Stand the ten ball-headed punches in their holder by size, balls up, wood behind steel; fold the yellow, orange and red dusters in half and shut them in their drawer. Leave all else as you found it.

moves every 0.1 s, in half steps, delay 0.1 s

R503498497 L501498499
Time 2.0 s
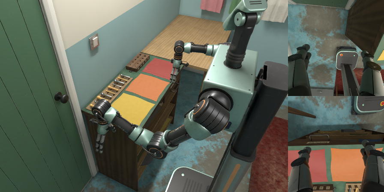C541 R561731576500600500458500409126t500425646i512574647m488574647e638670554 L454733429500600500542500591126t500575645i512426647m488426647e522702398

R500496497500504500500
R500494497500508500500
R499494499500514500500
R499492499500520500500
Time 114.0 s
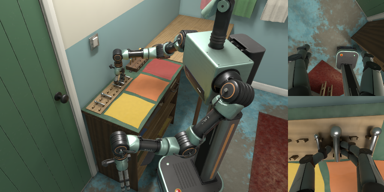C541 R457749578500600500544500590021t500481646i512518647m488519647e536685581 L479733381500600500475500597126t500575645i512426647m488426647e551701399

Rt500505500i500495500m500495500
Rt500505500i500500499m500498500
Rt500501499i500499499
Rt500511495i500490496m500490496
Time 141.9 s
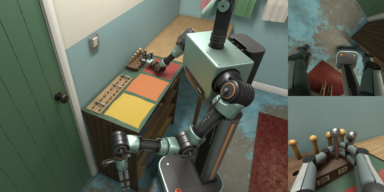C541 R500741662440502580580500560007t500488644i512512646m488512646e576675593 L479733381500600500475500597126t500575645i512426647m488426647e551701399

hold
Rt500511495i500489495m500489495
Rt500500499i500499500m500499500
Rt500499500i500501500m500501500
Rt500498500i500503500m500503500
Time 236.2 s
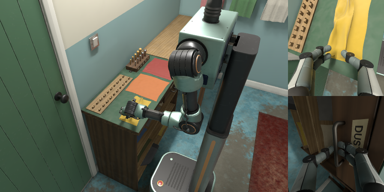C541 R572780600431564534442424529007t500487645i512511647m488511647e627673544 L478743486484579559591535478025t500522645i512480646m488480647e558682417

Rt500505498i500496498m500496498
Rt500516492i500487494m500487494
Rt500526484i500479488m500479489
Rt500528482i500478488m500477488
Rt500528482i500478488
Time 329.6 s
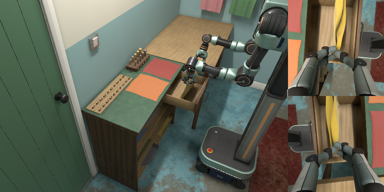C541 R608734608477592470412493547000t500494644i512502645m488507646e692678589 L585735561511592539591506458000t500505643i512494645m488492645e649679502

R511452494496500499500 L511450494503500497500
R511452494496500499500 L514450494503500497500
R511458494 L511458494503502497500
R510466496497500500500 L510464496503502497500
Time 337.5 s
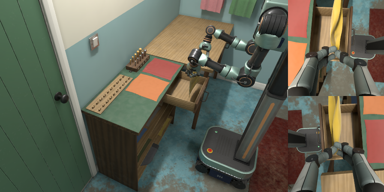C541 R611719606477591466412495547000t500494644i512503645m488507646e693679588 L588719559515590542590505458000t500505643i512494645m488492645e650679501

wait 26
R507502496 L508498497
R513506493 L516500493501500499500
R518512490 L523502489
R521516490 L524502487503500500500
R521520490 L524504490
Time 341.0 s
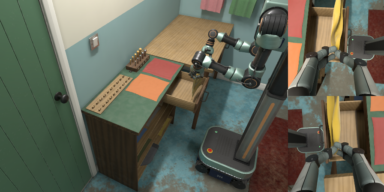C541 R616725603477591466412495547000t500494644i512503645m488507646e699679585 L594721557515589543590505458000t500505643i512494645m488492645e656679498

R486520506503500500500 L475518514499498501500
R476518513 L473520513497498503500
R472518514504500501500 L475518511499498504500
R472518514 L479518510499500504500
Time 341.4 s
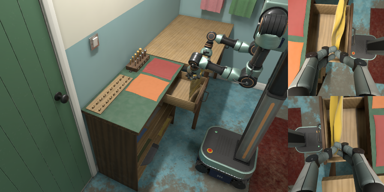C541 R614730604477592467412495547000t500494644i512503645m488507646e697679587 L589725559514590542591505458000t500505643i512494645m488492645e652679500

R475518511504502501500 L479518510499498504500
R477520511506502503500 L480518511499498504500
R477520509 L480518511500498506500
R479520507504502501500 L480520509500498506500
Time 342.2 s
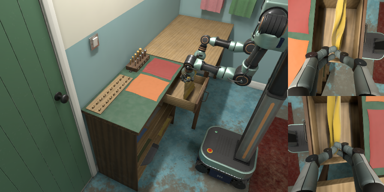C541 R603739610475593473413490548000t500494644i512503645m488507646e690678591 L580734564508591540591510460000t500505643i512494645m488492645e646678504

R483526509 L484524507499498507500
R483526506504500501500 L484524507
R484526507506502503500 L484524507499498504500
R484526507506502503500 L484524507499498504500
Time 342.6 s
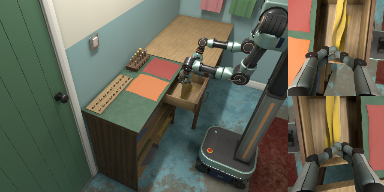C541 R600744611474593475413488548000t500494644i512503645m488507646e686677593 L577738565505592540591513460000t500505643i512494645m488492645e644678505

R484526507506502503500 L484524507500498506500
R483526509504502504500 L484524507499498507500
R484526507504502504500 L486524506
R484526507506502503500 L487524507499498504500
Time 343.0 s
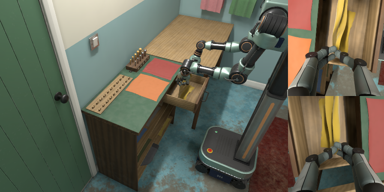C541 R596750613472594479414485549000t500494644i512503645m488507646e683677594 L573745567501592539591515462000t500505643i512494645m488492645e641677506

R484524507506500503500 L486524506500498506500
R484526507506500503500 L487526507499498507500
R484526507506502503500 L484524507
R489524506504502501500 L487520507500500506500
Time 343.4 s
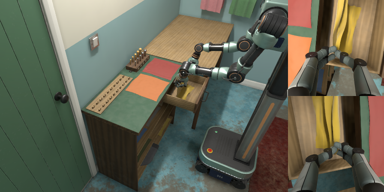C541 R592756615470594483415481548000t500494644i512503645m488507646e679676596 L569750569497592538591518462000t500505643i512494645m488492645e638677508

R490518504504502501500 L490516504500500506500
R493512504504500501500 L494512503499498504500
R494508500504500501500 L496508501497498503500
hold
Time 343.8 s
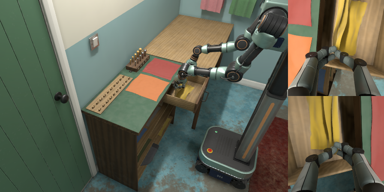C541 R590761617469594486415479549000t500494644i512503645m488507646e676674597 L567754570494592538590521463000t500505643i512494645m488492645e636676509

R500500500
hold
L503498500
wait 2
R504498499
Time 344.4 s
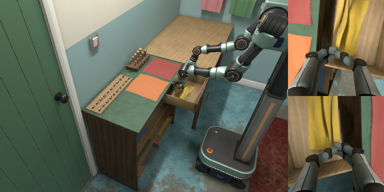C541 R589761617469594487415479549000t500494644i512503645m488507646e675674598 L567755571493593537590521463000t500505643i512494645m488492645e635676510

hold
hold
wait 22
R504492499 L504494499501500499500
R507484499497500500500 L507488496503502497500
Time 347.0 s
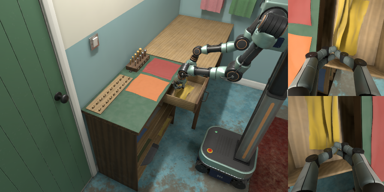C541 R589761617469594487415479549000t500494644i512503645m488507646e676674597 L567755571493593537590521463000t500505643i512494645m488492645e635676510

R510476496494500500500 L513482493501502496500
R513470496494498500500 L517476491501502496500
R517464491493498499500 L521470490501502493500
R520456491494498497500 L524466487501502493500
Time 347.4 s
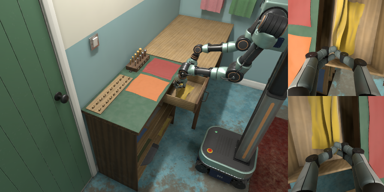C541 R591757616469594484415480549000t500494644i512503645m488507646e678675596 L569752570496592538591519462000t500505643i512494645m488492645e637676508

R521454490494498497500 L524466487501502493500
R523456489494498497500t500505498i500498499m500494498 L525466489501502493500
R524458490493498496500t500504499m500495498 L527466487501502493500
R523458489493498496500t500505498i500497499m500493497 L527464487501502493500
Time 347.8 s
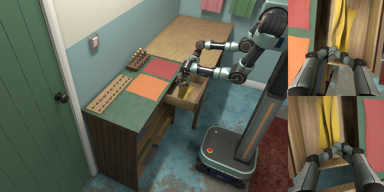C541 R595749614471593480414483548000t500495644i512503645m488507646e683677594 L573745567501592539591515461000t500505643i512494645m488492645e641677506

R525458489493498496500t500504499i500498500m500494498 L527464487501502493500
R527458487494498497500 L525462489501502493500
R528458489494498497500t500504498i500498499 L527462487500504492500
R530458484493498496500t500505498 L527462487501504493500
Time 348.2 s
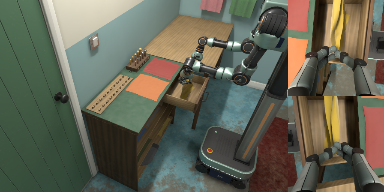C541 R600740612473593475413488548000t500495644i512503646m488507647e687678592 L579738564506592539591511460000t500505643i512494645m488492645e645678504

R531460486493498496500m500493497 L528468486501502493500
R532464484493498496500 L530472484
R535472484494498497500 L532476484501502496500
R537476483494498497500 L535482484503502494500
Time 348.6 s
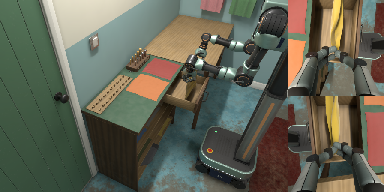C541 R606732609476592471412492547000t500495644i512502645m488507647e691678590 L584731562511591540591507459000t500505643i512494645m488492645e649679502

R538480481496498499500 L537486483
R539484480496498499500 L535488481
R539490480 L534490483503502497500
R534492486497500500500 L531494486
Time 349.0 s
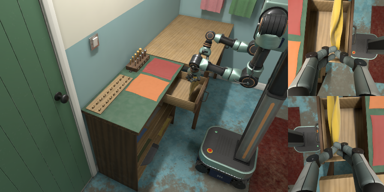C541 R613728605477592467412495546000t500495644i512502645m488507647e697679587 L591728558513590541591506458000t500505643i512494645m488492645e655679499

R525496489 L525496489
R520498491 L518498493
R511498494 L510498496
R506498497
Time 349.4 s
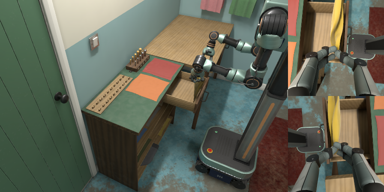C541 R619728602477591466412495546000t500495644i512502645m488507647e702679584 L596728556515590542590505458000t500505643i512494645m488492645e659679497

L501498499
hold
hold
hold
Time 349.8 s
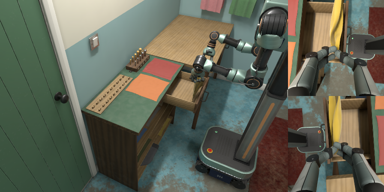C541 R619728602477591466412495546000t500495644i512502645m488507647e702679584 L596728556515590542590505457000t500505643i512494645m488492645e659679497

hold
hold
hold
hold
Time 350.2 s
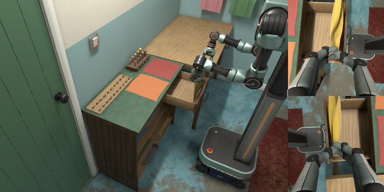C541 R619728602477591466412495546000t500495644i512502645m488507647e702679584 L596728556515590542590505457000t500505643i512494645m488492645e659679497

R499504501 L497504500
R494510503 L494510503
R490516504 L490516504497500500500
R486522506501500499500 L486522509496500501500
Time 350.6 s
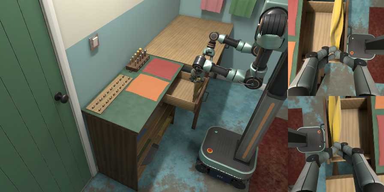C541 R619728602477591466412495546000t500495644i512502645m488507647e702679584 L596728556515590542590505457000t500505643i512494645m488492645e659679497

R479528510504500499500 L480528511497500503500
R475534511 L476534513496498504500
R475534511504500501500 L472532511496498504500
R473534513506502503500 L473532513497498506500
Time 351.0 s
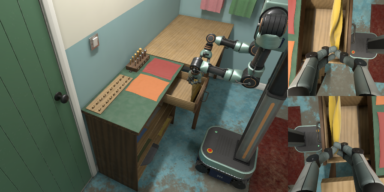C541 R614734604478592468411495546000t500495644i512502645m488507647e698679587 L592735558513591539590505458000t500505643i512494645m488492645e655679499

R473532513506502503500 L473532513497498506500
R472532511506502503500 L473534513499498507500
R473532513506502503500 L473532513499498507500
R472534514507502504500 L473534513499498507500
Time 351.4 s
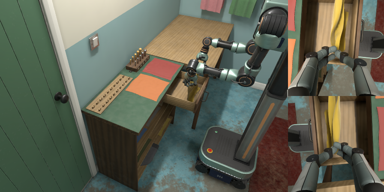C541 R609742607477593471412493547000t500495644i512502645m488507647e693679589 L586742561510592538591507459000t500505643i512494645m488492645e650679502

R473532513507502504500t500506497i500498499 L472532514499498507500
R473532513507502504500t500505498 L473532513499498510500
R472532511507502504500 L473532513499498510500
R473534513507502504500 L473532513500498508500
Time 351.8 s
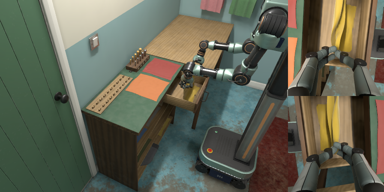C541 R602749610474594475413489548000t500495644i512501645m488507647e688678592 L579749564505593537591511460000t500505643i512494645m488492645e645678505

R470532513507502504500 L472532514499496507500
R473532513507504504500t500506497i500497499m500492497 L472532511499496507500t500496499i500502500m500505499
R473532513507504504500t500508496i500496498m500491496 L473532513500498508500t500498500i500501500m500503499
R475532511507502504500t500505498i500499499m500493497 L475532511500498508500t500496498i500502499m500505498
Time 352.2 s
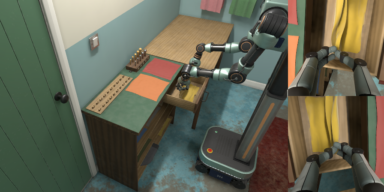C541 R596756613472594480414484548000t500495644i512501645m488507647e682676595 L573756567499593536591516461000t500505643i512494645m488492645e639677507

R476526510507500504500t500506497i500498499m500492497 L477528511499498507500t500496498m500505498
R480522509507502504500 L482524510499498507500t500497499i500501500m500505499
R484516507506502503500t500505498i500499500m500493497 L487516507497500506500t500496498i500502499m500506498
R490510504504500501500 L492510506497500506500t500497499i500501500m500505499
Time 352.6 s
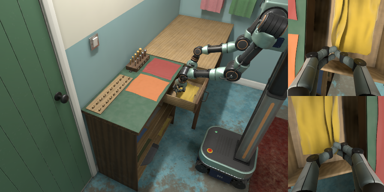C541 R591763616469594485415480549000t500495644i512501645m488507647e677675597 L568763570494593535590520462000t500505643i512495645m488492646e633675510

R496504501
L500500500
Li500502500m500505498
hold
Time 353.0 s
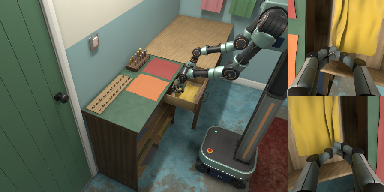C541 R589764617469594487415479548000t500495644i512502645m488507647e674674598 L567765570492594534590522462000t500505644i512495645m488492646e632674512

Lt500496498
hold
L500498500
hold
hold
L501498499
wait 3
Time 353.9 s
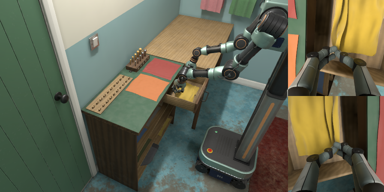C541 R589764617469594487415479548000t500495644i512502645m488507647e674674598 L567765571492594534590522462000t500505644i512495645m488492646e631674512

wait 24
R506498497 L506498497499500499500
R510500496500500497500 L511500494
R518502493499500496500 L517502491499502496500
R521504490497498494500 L521504490497502494500
R530506487496498490500 L525504486496502490500
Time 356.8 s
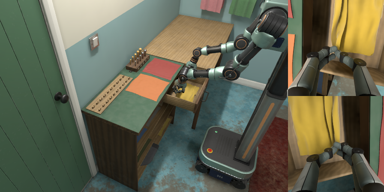C541 R591765616470595487415480548000t500495644i512502645m488507647e675674598 L568765570494594533590520461000t500505644i512495645m488492646e632674511

R531508486494496489500 L531508486494504489500
R532510484494496489500 L532510484494504489500
R531512486494496489500 L532512484494504489500
R531512486494498489500 L532512484494504489500
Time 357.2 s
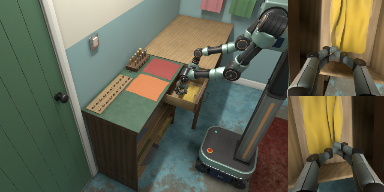C541 R597767613477596482412488547000t500495644i512502645m488507647e677675597 L574767567501595530590512459000t500505644i512495645m488492646e633675511

R531514486496498487500 L530514484494504489500
R531514486496496487500 L531514486496504487500
R530512484496496487500 L528514486496504487500
R527510487496496487500 L527512487494504489500
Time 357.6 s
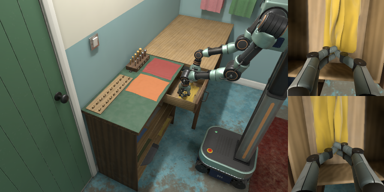C541 R603770610485597479411496546000t500495644i512502645m488507647e677675597 L580770564508596526590504456000t500505644i512495645m488492646e633675510

R523508489497496489500 L523508489493502490500
R517506491497498492500 L518504493493502493500
R513504493497498494500 L513502496494502494500
R507502496
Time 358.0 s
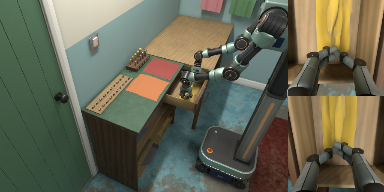C541 R608772608494597476410505543000t500495644i512502645m488507647e675674598 L585772561517596522589495454000t500505644i512495645m488492646e632674511

hold
hold
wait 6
R500498500 L500500500
R499500501 L497502500
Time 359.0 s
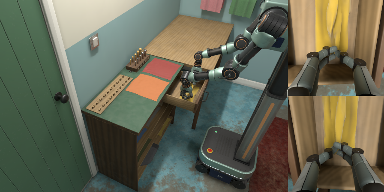C541 R609773607495597475410507542000t500495644i512502645m488507647e675674598 L586773561518596520588493454000t500505644i512495645m488492646e631674512

R494502503501500499500 L496504501499500501500
R492504506504500499500 L494504503
R489506506504500499500 L493506504497500503500
R490510504504500499500 L490508504499500504500
